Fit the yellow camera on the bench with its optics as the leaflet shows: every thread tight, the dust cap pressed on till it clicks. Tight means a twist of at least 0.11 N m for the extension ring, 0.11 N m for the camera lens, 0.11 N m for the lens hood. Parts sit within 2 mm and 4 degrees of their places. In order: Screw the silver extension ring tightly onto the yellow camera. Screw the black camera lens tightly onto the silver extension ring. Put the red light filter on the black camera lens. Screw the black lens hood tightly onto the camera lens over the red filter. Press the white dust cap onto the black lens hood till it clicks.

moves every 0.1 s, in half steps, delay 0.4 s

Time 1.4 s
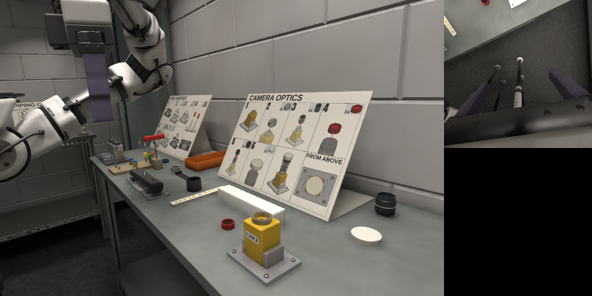C513 R458508341499600500543500410110e454486424

hold
B501498502
B505492506
B510483511
B515475517
B519469521
B522465524
B524462526
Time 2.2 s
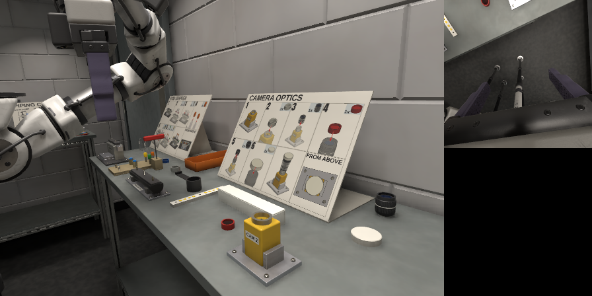C513 R461508342499600500544500410110e456486424

B524462527
B522464525
B519469522
B516474518
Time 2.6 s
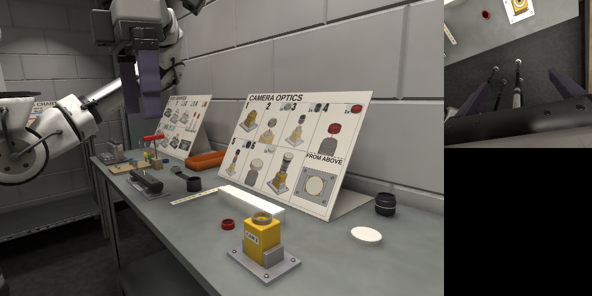C513 R476508341499600500550500414110e465486423

B512481513
B506489507
hold
hold
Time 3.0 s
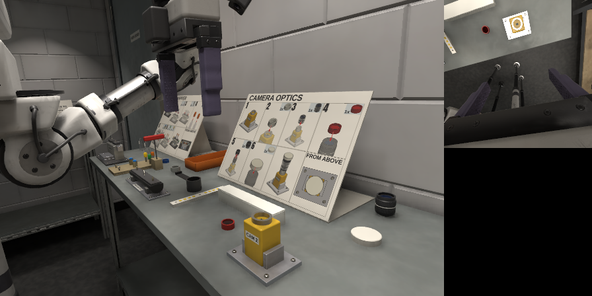C513 R489508342499600500555500417110e472486423

hold
hold
hold
hold
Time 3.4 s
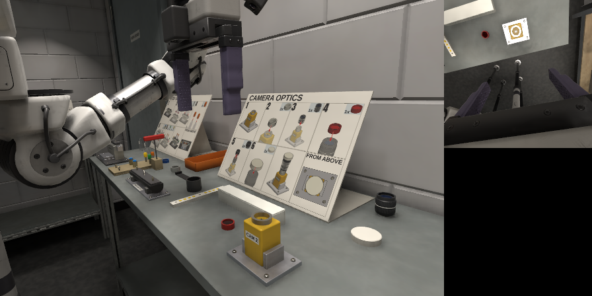C513 R493508342499600500557500418110e476486423

R493504519500496500460
R488510543500490500460e454500541
R480516574500470500460e411492566
R472520598500448500500e386500577
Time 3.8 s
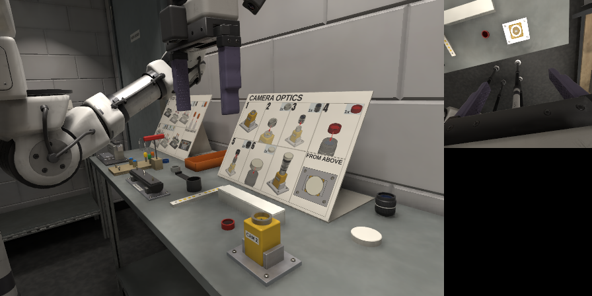C513 R492508342499600500557500418110e475486423

R466524616500428500460
R466526624500416500469
R464526625500408500500
R464524625500402500500
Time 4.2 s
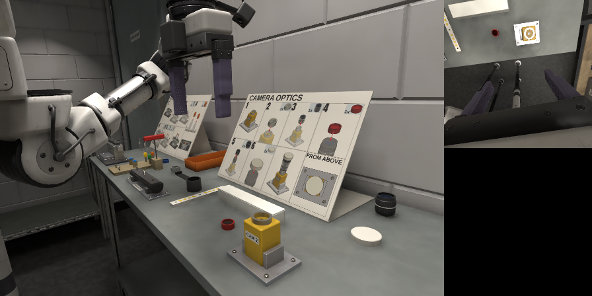C513 R489511353500600499569500428089e466485430

R465524623501400501500
R466524621501400501500e351508504
R466524616501400501500e347486481
R467524613503398500500e356470462
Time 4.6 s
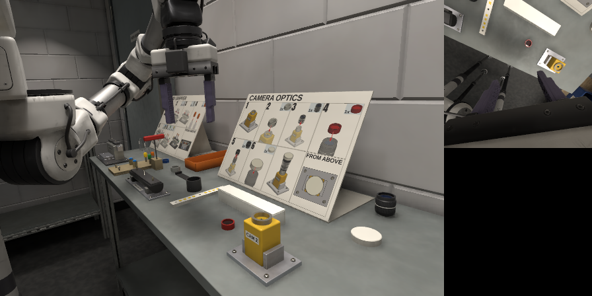C513 R482516379500600499598499482066e436490446

R469522613503398500500e381472456
R471522612501400499500
R471522612501400499500
R469522613501400499500e442502474
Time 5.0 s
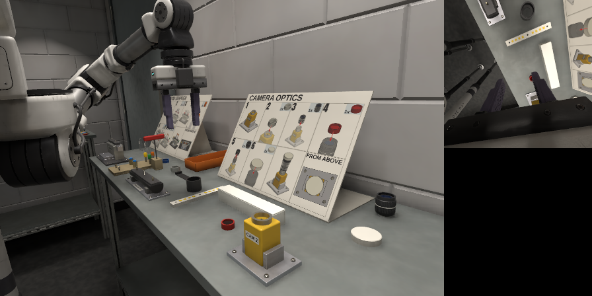C513 R475522405500600499584501554051e404492448

R468522614500400500500e456502478
R468522614500400500500e466494477
R469524619501398499500
R467524623503400500500e488506495
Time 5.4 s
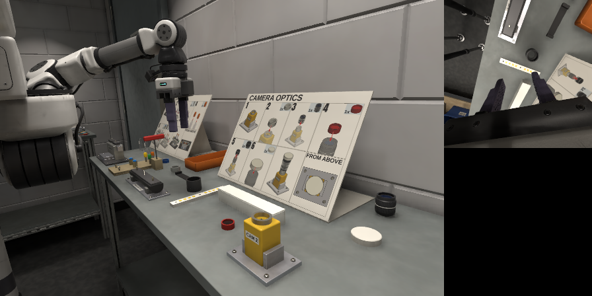C513 R468527429500600500524500597051e382488439

R467530626503402500500e497526511
R467540623501406499500
R472562610501414499500
R478582592500424500500
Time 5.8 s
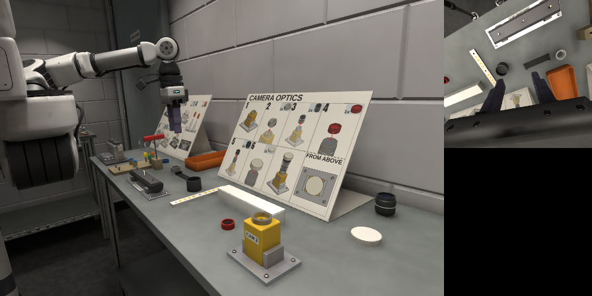C513 R461532454500600499452501587051e374487435

R486598563501446501500
R495602537503470500500
R501584516501488499500
R503556503
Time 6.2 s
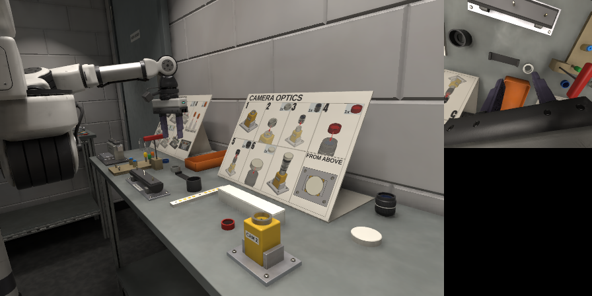C513 R453543478500600499408501538051e374492436

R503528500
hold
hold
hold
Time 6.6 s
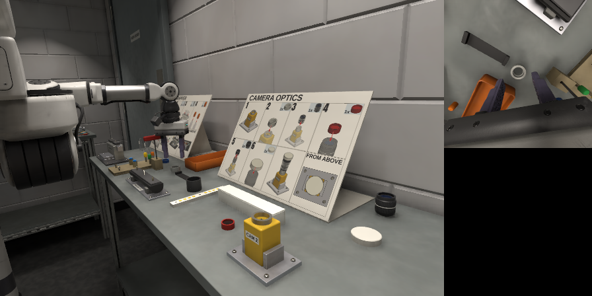C513 R452561485500600499402500518051e374500440

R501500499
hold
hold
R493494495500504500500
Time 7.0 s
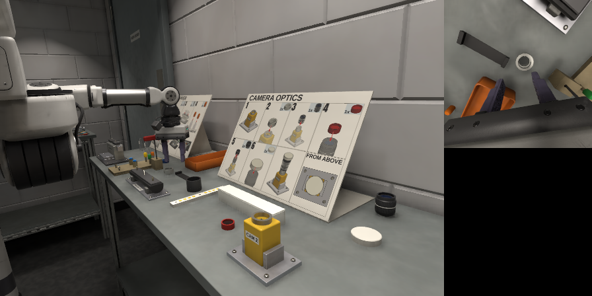C513 R452564485500600500402500519051e374501440

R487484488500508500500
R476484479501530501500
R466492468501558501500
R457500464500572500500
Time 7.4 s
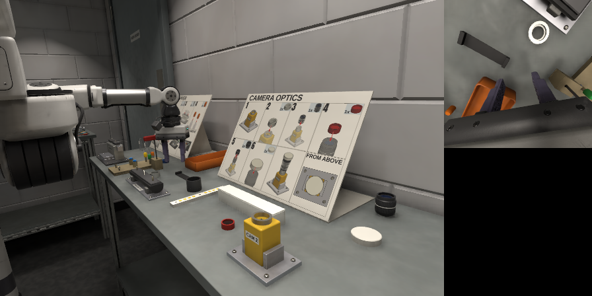C513 R452563484500600500402500520051e374501440

R457504464499576501500
R465510470499556501500
R480514480500528500500
R491512490500510500500
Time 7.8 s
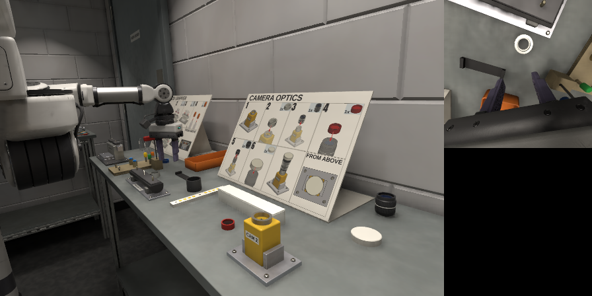C513 R446561479500600501412500547051e369501436

hold
hold
R488514489
R480528480
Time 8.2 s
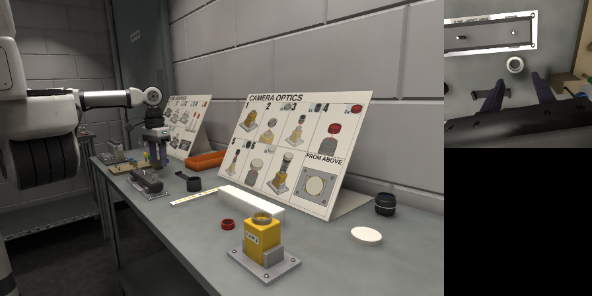C513 R440563474500600501432500573051e361504431

R483536483
R492538491
R496526498
R499510499
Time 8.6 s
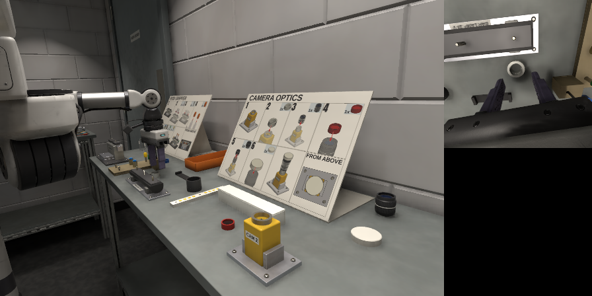C513 R438566472500600500432500574051e360504430

hold
hold
R500500500500500500460
R500500500500500500460
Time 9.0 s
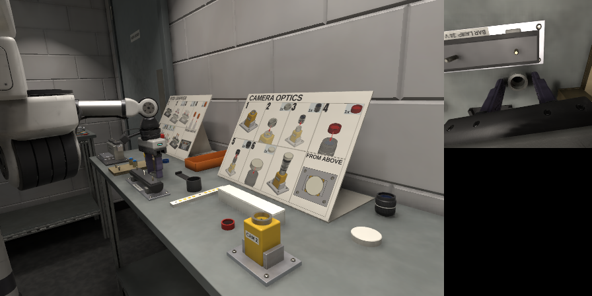C513 R437572471500600500432500574051e357508429

R500500500500500500460
hold
hold
R500500500500500500461
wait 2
R500496500e501504501
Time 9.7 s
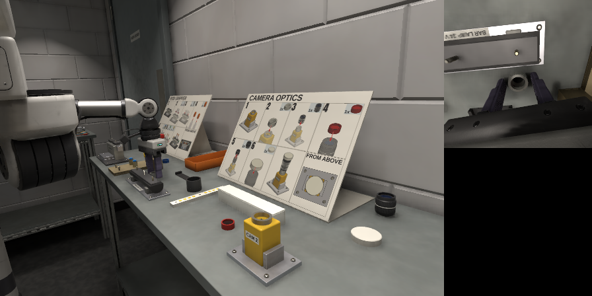C513 R437572470500600500432500574033e357508429

R500478500e500500500
R501458499500496500500e504482499
R515432490500488500500
R533416474500480500500
R559422452500474500500
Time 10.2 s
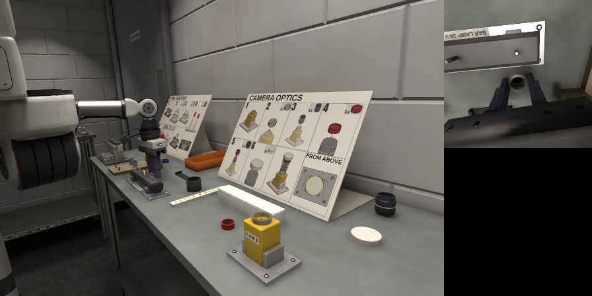C513 R437571470500600500432500574033e357508429

R583442434500468500500
R598464423499464499500
R602480419499462499500e570488545
R603488417499460499500e578494548
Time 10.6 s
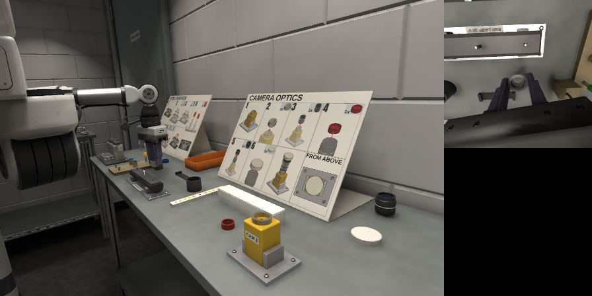C513 R441556467500600501425500566033e361498429

R601492415499460499500e588496548
R597490411500460500500e595494544
R592490405499460499500e597502540
R584490399499462499500e596498532
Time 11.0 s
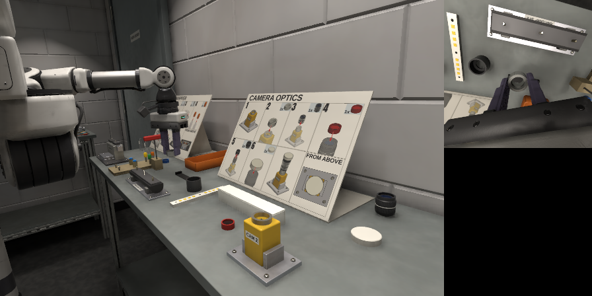C513 R462549450500600500410500544033e375492438

R576490392499466499500e602502527
R569488388499474499500e608498519
R562490383499482499500e612506515
R555488381e616504507
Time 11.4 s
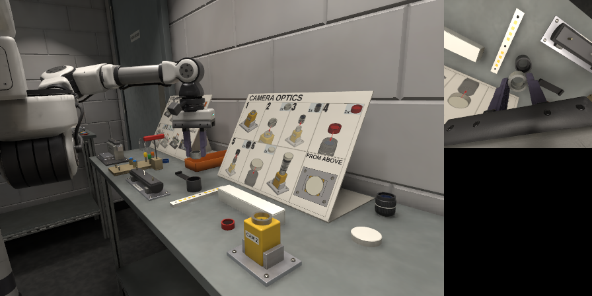C513 R480547434499600500402499520033e391491444

R550490378500496500500e615488491
R544490375e621496486
R540490373499500499500e622500477
R534490373e614486463
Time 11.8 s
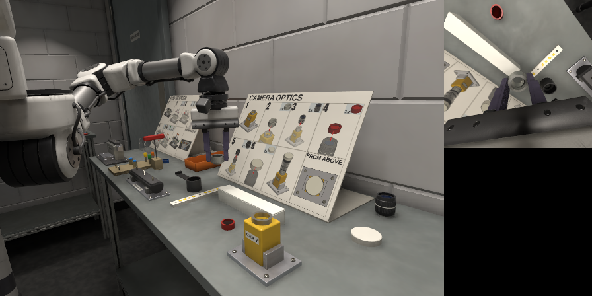C513 R495545410500600500400500500033e414491448

R530490374e608476450
R527488383e611498450
R524490395e599504449
R519494422e569498457
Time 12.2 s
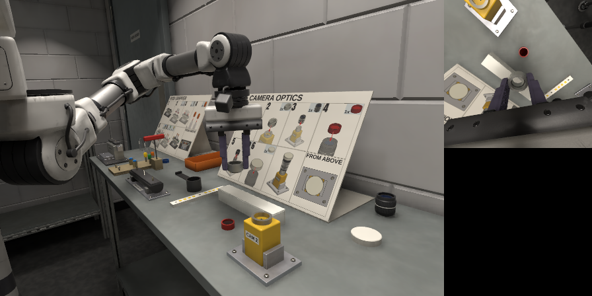C513 R504543384500600500400500498033e440490445

R512496447
R506498473
hold
hold
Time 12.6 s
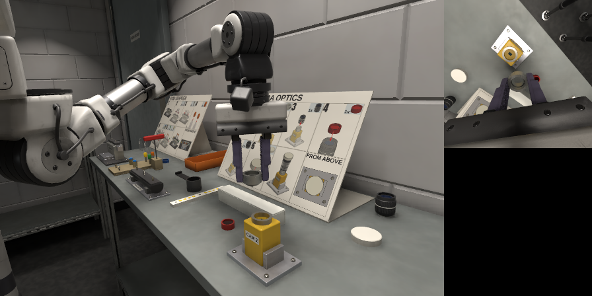C513 R511540356500600500400500499033e466487432

hold
R500522500
R501544501
R501552501
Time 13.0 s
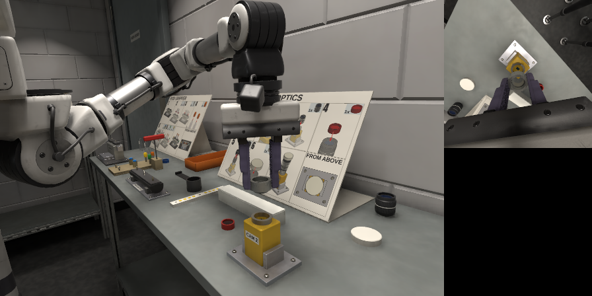C513 R512540351500600500400500498033e468487430

R500546500
R500530500
R500514500
R500504500
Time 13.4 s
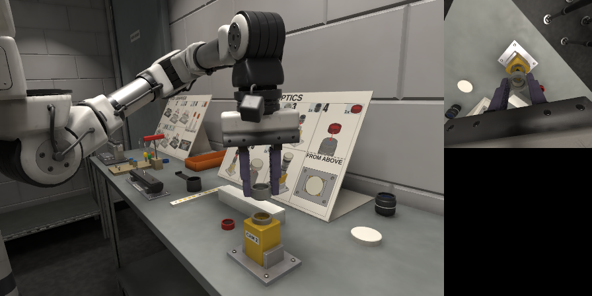C513 R512545351500600500400500498033e469488430

R500504500500508500500
R500504500500546500500e508526506
R500504500500588500500
R500504500500610500500
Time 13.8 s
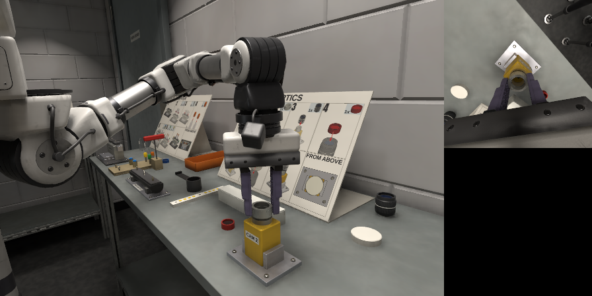C513 R512551352500600500400500499033e469491431

R501504501500614500500
R501504501500616500500e514546504
R501502501500616500500
R501502501501616499500
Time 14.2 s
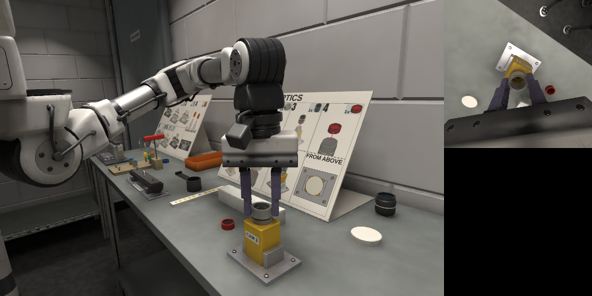C513 R512551351500600500405500530033e471495431

R501502501503616500500e507516499
R501502501501614501500e503506500
R501502501503614500500
R501502501501614499500e499500501
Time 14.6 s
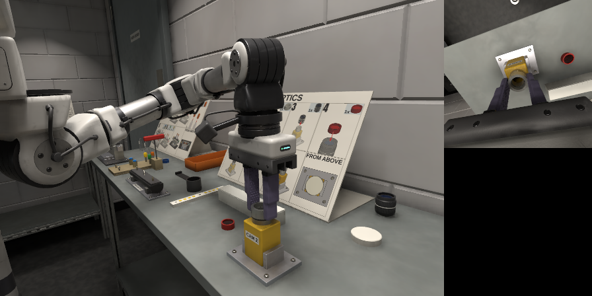C513 R512552351500600499468501595033e474505432

R501502501500614500500e497500503
R501502501503614500500e501504501
R501502501503614500500e500496500
R501502501500614500500
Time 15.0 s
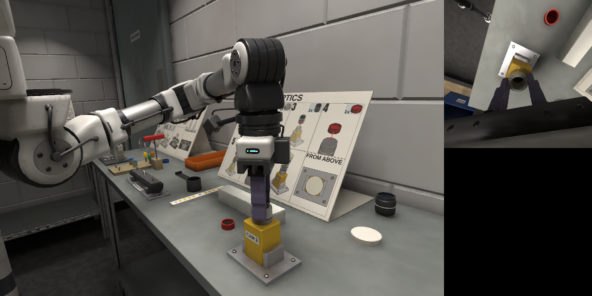C513 R512552351500600500540500592033e475507432

R501502501500614500500e497500503
R501502501503614500500e497488500
R501502501501614499500
R501502501501614499500e497498503
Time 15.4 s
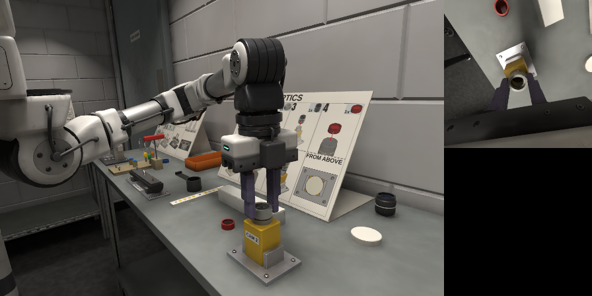C513 R512552351500600500598500521033e475507432

R501502501503614500500e500496500
R501502501503614500500e499490499
R501502501501614501500e499492499
R501502501503614500500
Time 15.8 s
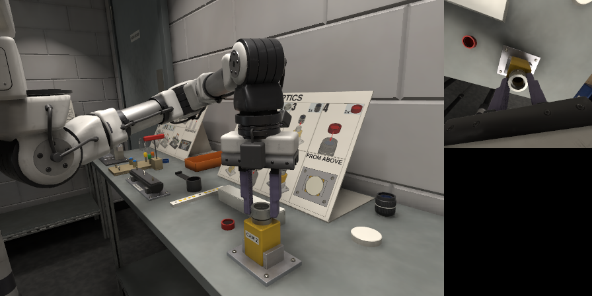C513 R512552351500600500587500450033e475507432

R501502501503614500500e500496500
R501502501503614500500e500496500
R501500501501606499500
R501496501501568499500
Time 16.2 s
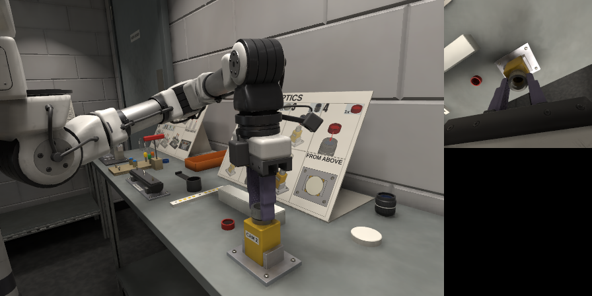C513 R512552351500600499521499402032e474506432

R501492501501526499500
hold
hold
R501496501501500499514
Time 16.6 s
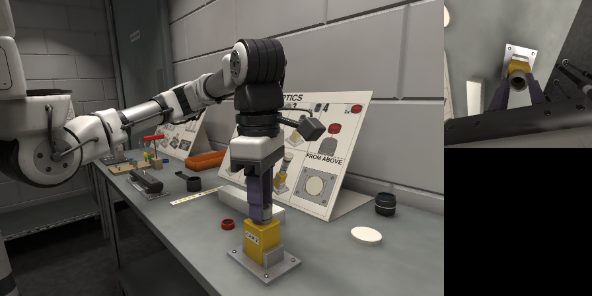C513 R512552351500600499443499418032e475508432

R501500501501500499510
hold
hold
hold
R500500500500490500500
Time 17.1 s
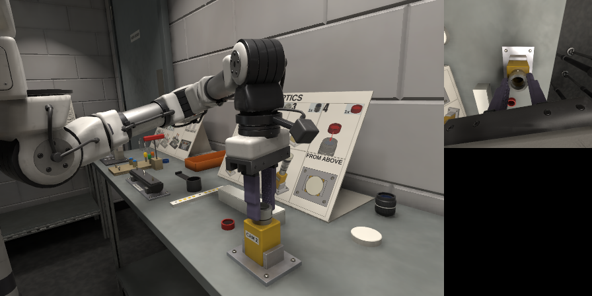C513 R512552351500600499434499425032e475509432

R500500500500450500500
R500500500500404500500
R499500499500382500500
R499500499500378500500
